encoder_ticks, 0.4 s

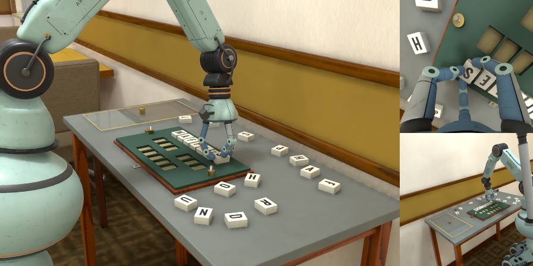R joints 18 32 109 -17 35 -80, 388 -198 38, -13 -19 -97, 23 95 -22, 25, tips 0 -11 139, 25 5 145, -25 6 145. Torso joints 240. Base. Camera -435 -941 498, 66 67 -34, 71 -71 0
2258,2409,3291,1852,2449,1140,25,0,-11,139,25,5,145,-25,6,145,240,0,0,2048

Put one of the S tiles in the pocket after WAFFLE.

2231,2406,3328,1720,2401,1303,30,0,-14,140,28,6,145,-28,7,145,240,0,0,2048
